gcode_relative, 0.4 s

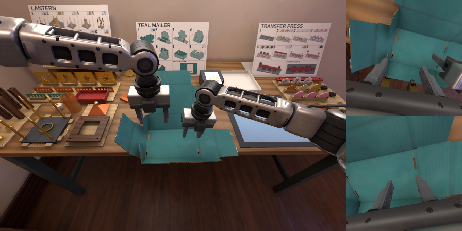R 443 -52 869, -1 14 -99, 10 -99 -14, 49. L 421 85 979, 0 -1 -100, 9 -100 1, 69. Base. Head 3 48. Camera 119 4 1336, 67 4 -74, 5 -100 0

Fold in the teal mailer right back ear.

T1 G91 G1 X35.5 Y-90.0 Z4.2 A18.5 B0.4 C0.3 S8.3
T2 G91 G1 X4.2 Y-28.5 Z-85.3 A0.4 B0.2 C0.0 S69.3
